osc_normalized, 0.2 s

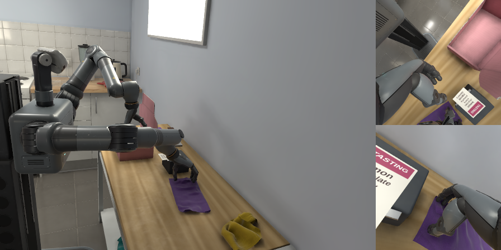R 649 -8 817, 4 0 -100, 100 0 4, 65, tips 16 6 123, 27 88 125, 6 88 124, -16 88 121. L 441 99 1011, 69 0 -73, 73 -1 69, 36, tips 17 -21 124, 26 -73 125, 6 -73 125, -15 -73 121. Base. Camera 395 -1136 1478, 20 93 -32, 98 -19 9

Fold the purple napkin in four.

[-0.003, 0.000, 0.000, 0.001, 0.003, -0.007, -0.45, 0.004, -0.017, 0.003, 0.001, 0.009, 0.000, 0.000, 0.015, 0.000, -0.001, 0.011, 0.000, 0.000, 0.000, 0.000, 0.000, 0.000, 0.000, 0.26, 0.000, 0.000, 0.000, 0.000, 0.000, 0.000, 0.000, 0.000, 0.000, 0.000, 0.000, 0.000, 0.000, 0.000, 0.000]
